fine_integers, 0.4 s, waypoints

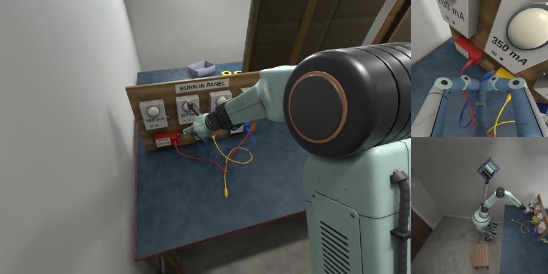R 608 86 924, 62 35 -71, 27 -94 -22, 1, tips 0 -7 133, 6 5 129, -8 8 133. Base. Head -16 43. Camera 62 187 1408, 70 -20 -68, -28 -96 0
60841,8639,92373,-26316,-2569,-10045,71,0,-683,13307,583,461,12933,-775,751,13319,0,0,0,-2794,7497

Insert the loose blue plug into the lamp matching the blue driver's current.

62093,8658,92450,-26264,-2644,-10256,0,0,217,12707,82,62,12533,225,-149,12419,8,1,1,-2788,7496
